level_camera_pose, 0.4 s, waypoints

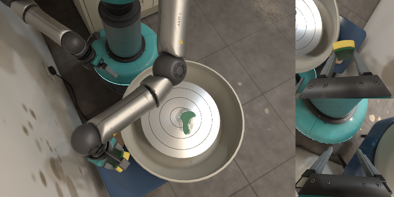R -167 864 404, 34 94 -2, 80 -31 -51, 80. L -95 723 38, 17 98 -12, -45 -4 -89, 48. Camera 903, 1 95 31, 100 -1 0
R458716351534594498580469449080 L476681260517598488455496411048

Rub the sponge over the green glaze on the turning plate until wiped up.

L486676268485599500490499400045
